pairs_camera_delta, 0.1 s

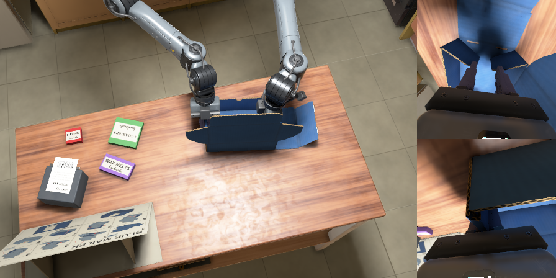R -7 -29 1436, 4 78 62, 100 -5 0, 14. L 189 -63 1390, -8 40 91, 6 92 -40, 42. Base. Camera 1343, -2 -39 -92

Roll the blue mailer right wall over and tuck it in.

R: position x=-4 y=+5 z=+22 rotation rx=-0.4 ry=-0.6 rz=-0.8 grip=+15 | L: position x=+4 y=+1 z=+9 rotation rx=+0.5 ry=+0.1 rz=-0.6 grip=+1 | base forward=+0 left=+0 turn_left=+0.0
